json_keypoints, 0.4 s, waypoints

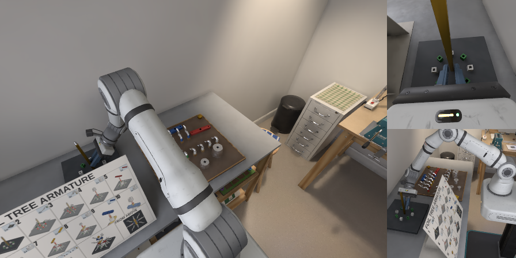R 644 208 66, 0 74 -68, 100 -1 0, 15. Base. Camera -10 104 781, 57 -39 -72, -57 -82 0
{"arm": {"points": [643.3, 119.5, 146.9, 626.4, 207.9, 65.7, 661.2, 207.7, 65.7]}, "base": [0.0, 0.0, 0.000]}

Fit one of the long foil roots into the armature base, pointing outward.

{"arm": {"points": [643.8, 119.5, 146.6, 620.1, 207.9, 65.4, 667.9, 207.7, 65.3]}, "base": [0.1, 0.0, 0.000]}
